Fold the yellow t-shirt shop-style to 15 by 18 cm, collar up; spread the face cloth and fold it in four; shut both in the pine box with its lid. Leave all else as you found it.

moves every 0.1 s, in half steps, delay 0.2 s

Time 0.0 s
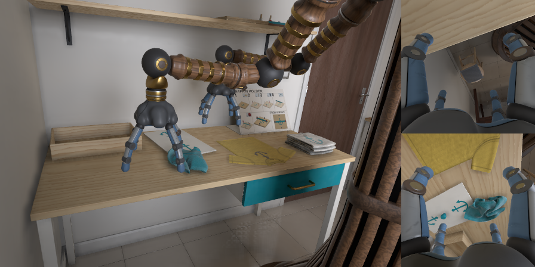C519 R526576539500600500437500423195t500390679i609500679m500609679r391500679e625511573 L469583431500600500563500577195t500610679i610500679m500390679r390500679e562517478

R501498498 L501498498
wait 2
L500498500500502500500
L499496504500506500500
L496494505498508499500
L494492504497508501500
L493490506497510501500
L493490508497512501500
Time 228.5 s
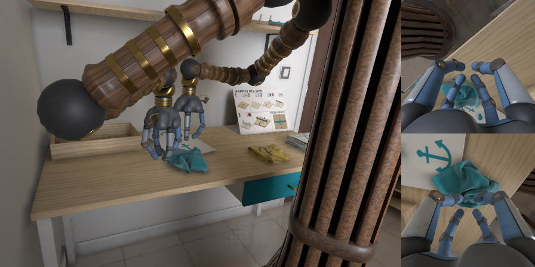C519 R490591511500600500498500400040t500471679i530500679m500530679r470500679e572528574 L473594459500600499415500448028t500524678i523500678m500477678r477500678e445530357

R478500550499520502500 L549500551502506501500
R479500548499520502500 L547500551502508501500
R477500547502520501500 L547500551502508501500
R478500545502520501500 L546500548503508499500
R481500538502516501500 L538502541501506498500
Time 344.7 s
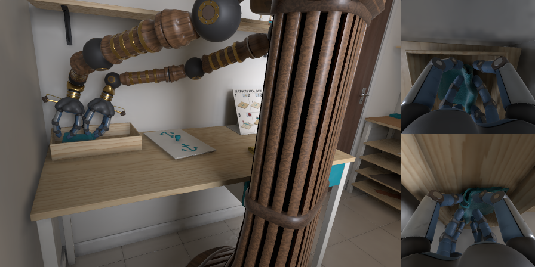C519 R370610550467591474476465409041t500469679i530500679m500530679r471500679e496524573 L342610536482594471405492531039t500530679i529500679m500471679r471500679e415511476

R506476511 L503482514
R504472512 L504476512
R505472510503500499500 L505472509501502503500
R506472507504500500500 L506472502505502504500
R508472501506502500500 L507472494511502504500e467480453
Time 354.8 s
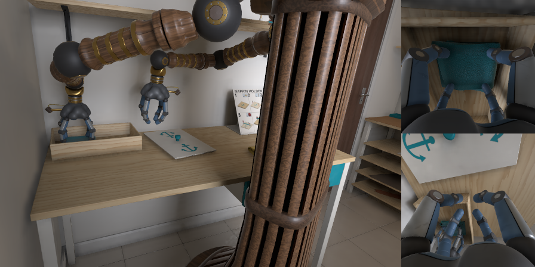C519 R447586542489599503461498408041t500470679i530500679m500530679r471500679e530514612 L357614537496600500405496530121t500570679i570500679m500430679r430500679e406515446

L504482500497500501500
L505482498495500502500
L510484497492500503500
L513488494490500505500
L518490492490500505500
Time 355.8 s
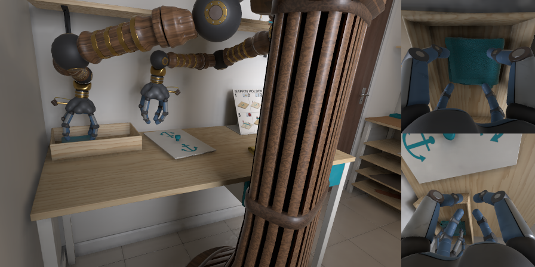C519 R447586542489599503461498408041t500470679i530500679m500530679r471500679e530514612 L362608534490599488405494530121t500570679i570500679m500430679r430500679e404510447

L519498497490498505500
L515498500490498503500
L510506502493500502500
L506516500
L506520500
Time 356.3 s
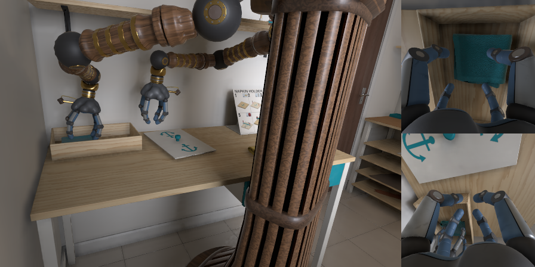C519 R447586542489599503461498408041t500470679i530500679m500530679r471500679e530513612 L366608533487597479405494530121t500570679i570500679m500430679r430500679e405508451

L506518500
L504512500
L503506499
hold
hold
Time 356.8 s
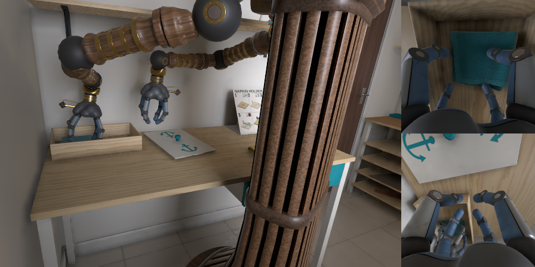C519 R447586542489599503461498408041t500470679i530500679m500530679r471500679e530513612 L367613533487597478405494530121t500570679i570500679m500430679r430500679e406511453

hold
L502498501
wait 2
L502498501r499501500
L501498503
L500498506
L500498506
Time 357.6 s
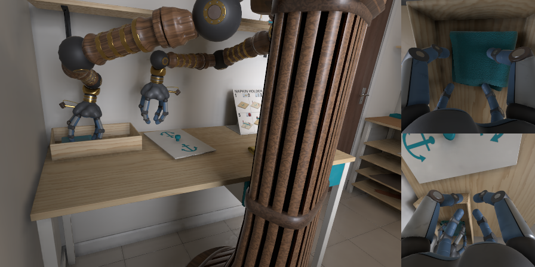C519 R447586542489599503461498408041t500470679i530500679m500530679r471500679e530513612 L367613533487597479405494530121t500570679i570500679m500430679r430500679e406511453

L500498506
L497498507
L497496507
L499496508
L500498506
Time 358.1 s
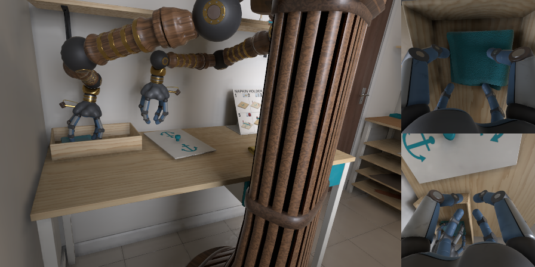C519 R447586542489599503461498408041t500470679i530500679m500530679r471500679e530513612 L366613535487597478405494530121t500570679i570500679m500430679r430500679e407512456

L500498506
L498498506
L500498504
hold
L502498501
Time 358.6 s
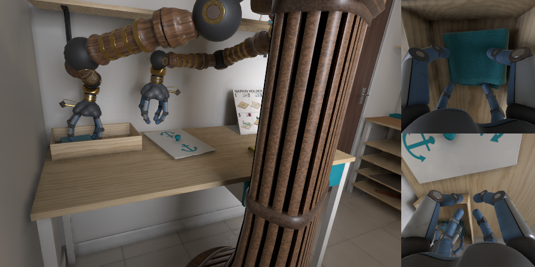C519 R447586542489599503461498408041t500470679i530500679m500530679r471500679e530513612 L365613537487597478405494530121t500570679i570500679m500430679r430500679e408512458

hold
L503498499
L503498499502500501500
hold
hold
hold
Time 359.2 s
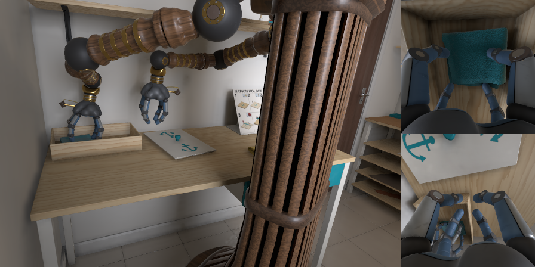C519 R447586543489599503461498408041t500470679i530500679m500530679r471500679e530513612 L365613537487597479405494530121t500570679i570500679m500430679r430500679e408512458

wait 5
L503490499
L503482499
L503470497e496482505
L504458495r500499500
L503452493503500499500
L506452491505498498500
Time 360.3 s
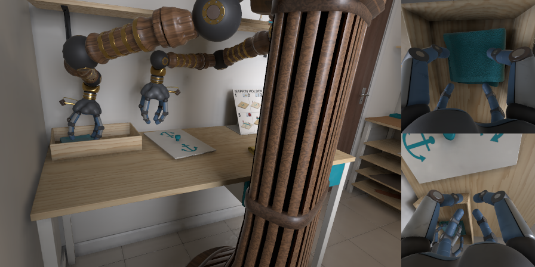C519 R447586543489599503461498408041t500470679i530500679m500530679r471500679e530514612 L365610537487597479405493530121t500570679i570500679m500430679r429501679e407509457

L511452489510496497500
L518456486514496497500
L523458479515496495500
L529460475515496495500e488490437
L534464475515496495500
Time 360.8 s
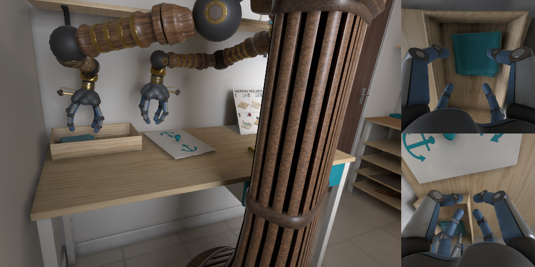C519 R447586543489599503461498408041t500470679i530500679m500530679r471500679e530514612 L367597535488598486404492528121t500570679i570500679m500430679r429500679e403504446

L534470475515496495500
L526478482
L517486489505498498500
L510494497
hold
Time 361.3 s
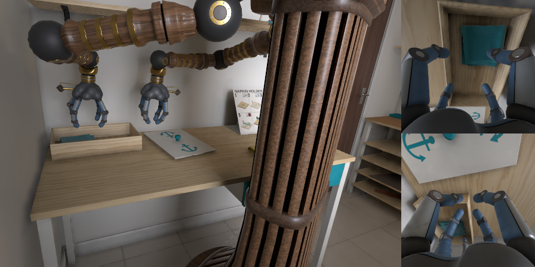C519 R447586542489599503461498408041t500470679i530500679m500530679r471500679e530514612 L375589529491600499403492524121t500570679i570500679m500430679r429500679e400503428

hold
hold
B500500499
B496498492
B488496478
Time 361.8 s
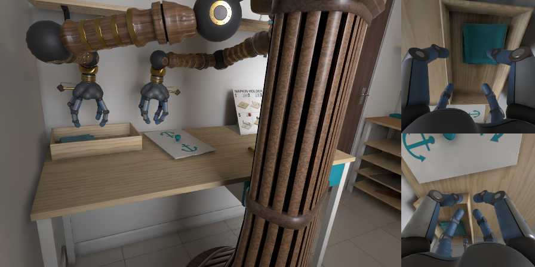C519 R447586542489599503461498408041t500470679i530500679m500530679r471500679e530514612 L376588529492600500403492523121t500570679i570500679m500430679r429500679e400503427

R507498503500502500500 B478494464
B471492451
B465490441
B461490434
L501500498 B459490431
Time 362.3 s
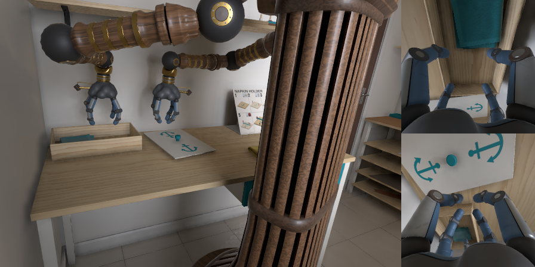C519 R464586551490599504451499413041t500470679i530500679m500530679r471500679e555513611 L392589545493600501406493533121t500570679i570500679m500430679r429500679e406503440

R497500497 B460490431
B462490434
B467491441
B473493452
B480495465
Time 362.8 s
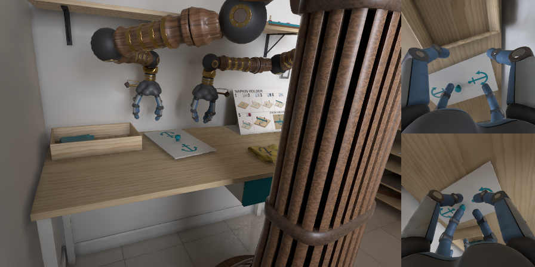C519 R511586563491599507430498428041t500470679i530500679m500530679r471500679e613514598 L440588575493600503418492556121t500570679i570500679m500430679r429500679e426503471

B488497479
hold
hold
hold
hold
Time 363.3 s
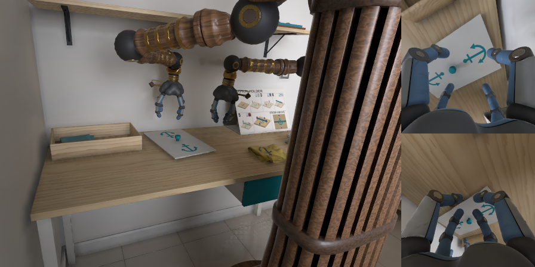C519 R532586564491599508422498437041t500470679i530500679m500530679r471500679e638514587 L463588585492600504425492565121t500570679i570500679m500430679r429500679e437503483

hold
hold
hold
hold
hold
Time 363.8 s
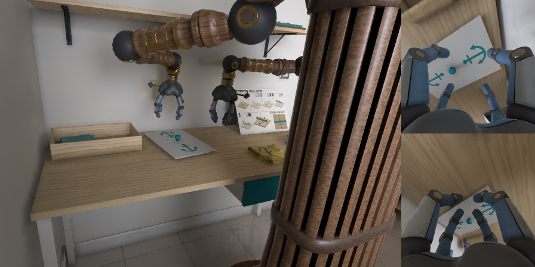C519 R531586564492599508423498437041t500470679i530500679m500530679r471500679e637514587 L462588585493600504425492565121t500570679i570500679m500430679r429500679e437503483

R503496499 L503496499
R503484499e500488500 L503484497e504488506
R503468499e498470499 L503466497e504472506
R503456497e498458499 L503454499e504460506
R503448497e498456499 L503448499e503456508
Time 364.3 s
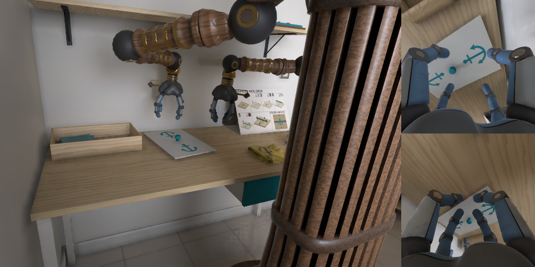C519 R531584564492599508423498437041t500470679i530500679m500530679r471500679e637513587 L462587585493600504424492565121t500570679i570500679m500430679r429500679e437502482

R503446499e497456501 L503446499e503456508
R503456499e498460499 L503454499e503462508
R503462499e498462499 L503460499e506464507
R503464499e498462499 L503462499e506464507
R503472499e499466497 L503472497e506468507
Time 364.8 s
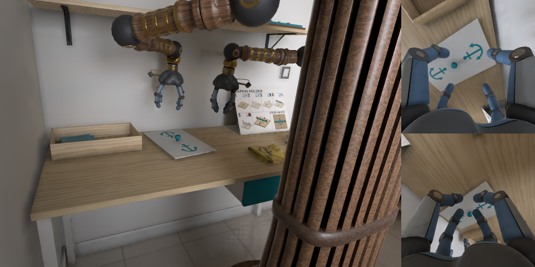C519 R531571564492599508423498437041t500470679i530500679m500530679r471500679e637500588 L462574585493600504424492565121t500570679i570500679m500430679r429500679e437490482

R503486497 L503486497
hold
hold
hold
hold
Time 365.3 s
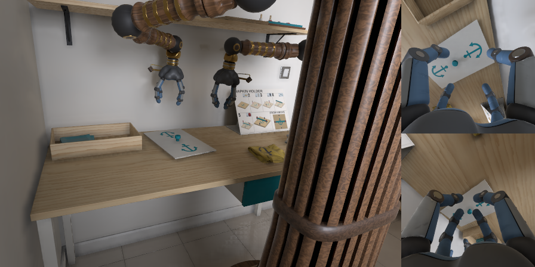C519 R531566564492599508423498437041t500470679i530500679m500530679r471500679e637494587 L462568584493600504424492565121t500570679i570500679m500430679r429500679e437483483

R506498500 L505496498t500503500i503500500m500497500r497500500
R513498501 L510496495t500508500i509500500m500492500r492500500
R519496501 L517498494t500511500i512500500m500488500r489500500
R526496504 L524498492502498501500m500491500
R536496508500498500500 L534498490
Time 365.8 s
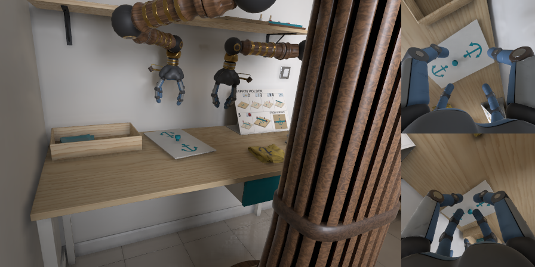C519 R532566564492599508423498437041t500470679i530500679m500530679r471500679e638494587 L463568584493600504424492565127t500574679i573500679m500427679r427500679e437483482

R544496509497498501500 L541498488502498501500
R552496510 L549500485503496499500
R562498511498498499500 L556502483503496499500
R570496514e568490497 L563502482504496500500
R575494517498498499500e576488491 L570504480504496500500e508510514
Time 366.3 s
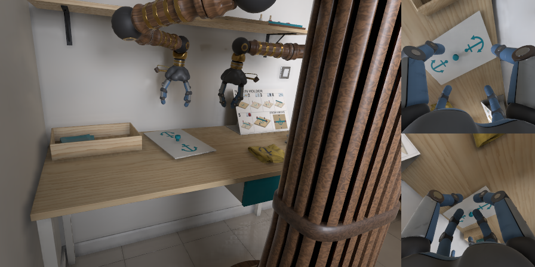C519 R542565567491599507423497436041t500470679i530500679m500530679r471500679e650494587 L472568582493600506423491563144t500582679i582500679m500418679r419500679e437485482

R580494516497498501500e583492485 L573506477503496499500
R582496515497498501500e589492481 L578506477503496499500
R584496516498498499500 L580508478504496500500
R583496518498496499500 L577510479504496500500
R581496517 L577510479504496500500
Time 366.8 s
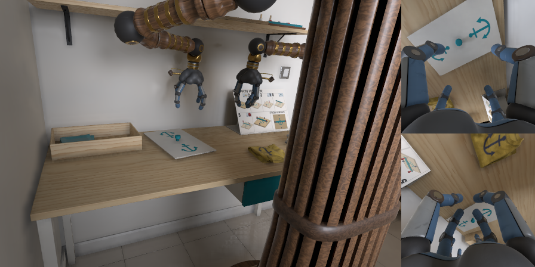C519 R562564572490599505425496434041t500470679i530500679m500530679r471500679e673492584 L491570577493599509420489559144t500582679i582500679m500418679r419500679e439488484

R580496516498498499500 L577512479504494500500
R580494516496498499500 L578512477503494499500
R580496516496498499500e574480465 L578512477503496499500
R578496515498498499500e570476463 L577514479504496500500
R578494515498498499500 L575514480504496500500
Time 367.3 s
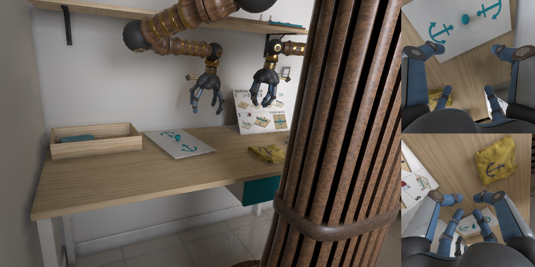C519 R585563577490599503426494433041t500470679i530500679m500530679r471500679e697489575 L513573572492599513417486555144t500582679i582500679m500418679r418500679e444495489

R577496513498498499500 L575514480504496500500
R576496515497496501500 L575516478504496500500e539522532
R576496515 L575516478504496500500e541522533
R576496515498498499500 L575514480504494500500e543526532
R574496514 L575516480505496498500e546528531
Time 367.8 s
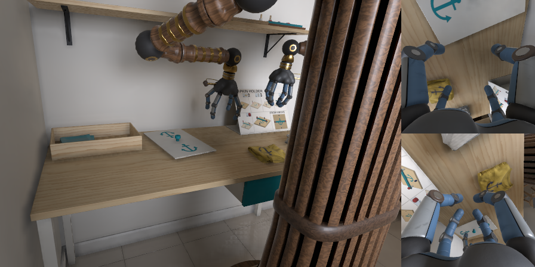C519 R607563582489599500428492431041t500470679i530500679m500530679r471500679e717484562 L534578567491598516415484550144t500582679i582500679m500418679r418500679e454502497

R574494514498498499500 L575518480507496498500
R572494513 L575520480508496501500
R572496513497500501500 L575522478508496501500
R570496512 L575524480511496500500
R570496512498500499500 L574526482511496500500
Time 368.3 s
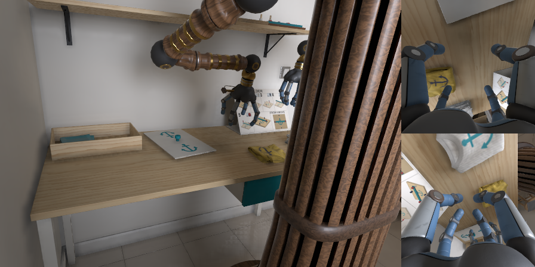C519 R628562587489599498430491429041t500470679i530500679m500530679r471500679e732479548 L555583563490597522413481545144t500582679i582500679m500418679r418500679e467509506

R567496511498500499500e525484463 L571528483508496501500
R562496511e522484466 L567528483508498501500
R555496509498500499500e517488472 L560526483509498499500
R549496506e514494475 L553524486509498499500
R543496506498500499500e512494479 L544520487506498500500
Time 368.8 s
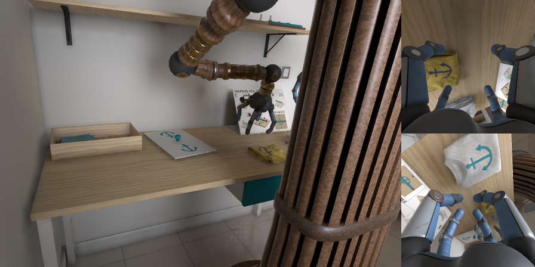C519 R647561591488599496430488430041t500470679i530500679m500530679r471500679e741476535 L576590559488595529412476540144t500582679i582500679m500418679r418500679e483518513

R535496505e508494486 L537514489504498500500
R526498504500500500500e507496488 L531512493504498500500
R519498501 L524510492
R513498501 L516506493503500499500
R507496498500500500500 L508502497
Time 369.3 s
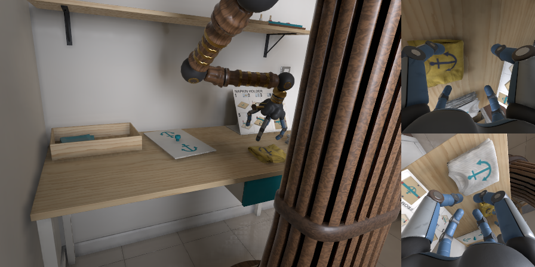C519 R659561594487599495430487430041t500470679i530500679m500530679r471500679e744473529 L588596557486593534411474537144t500582679i582500679m500418679r418500679e495523515

hold
R501498498
hold
R499498497
hold
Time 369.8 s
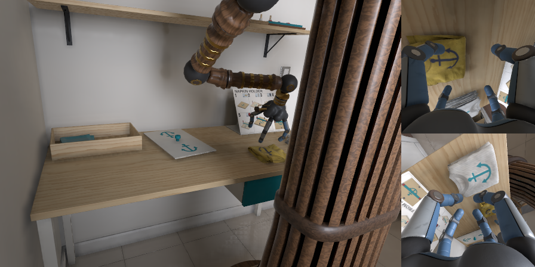C519 R661561594487599494430487430041t500470679i530500679m500530679r471500679e745473527 L590597556487593535411474536144t500582679i582500679m500418679r418500679e497524516

hold
R497498497 L497498497
R495498496 L495500496
R496498494
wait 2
L502504494
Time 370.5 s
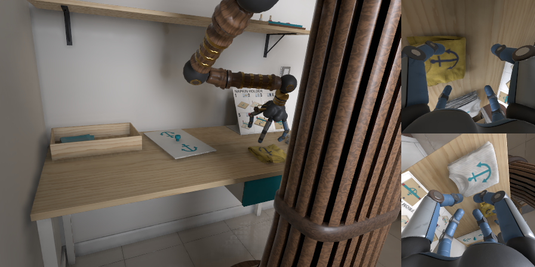C519 R660561594487599494430487430041t500470679i530500679m500530679r471500679e745473527 L590597556487593535411474536144t500582679i582500679m500418679r418500679e496524515

L503514493502500501500
L505522493
L506528491
L506530490
L508530490
L507524492
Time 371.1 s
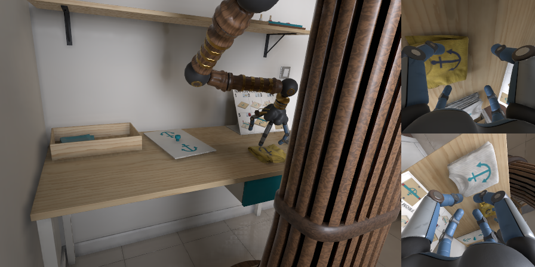C519 R661561594487599494430487430041t500470679i530500679m500530679r471500679e745473527 L591602555486593535411473536144t500582679i582500679m500418679r418500679e498526514

L505516493
hold
hold
hold
L499500497
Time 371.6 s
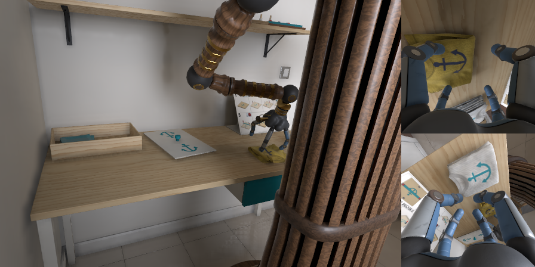C519 R661561594487599494430487430041t500470679i530500679m500530679r471500679e745473527 L593608554486593535411473536144t500582679i582500679m500418679r418500679e500529513

L499504497
L499506497
L499506497
L499504497
L499504497
L499504497
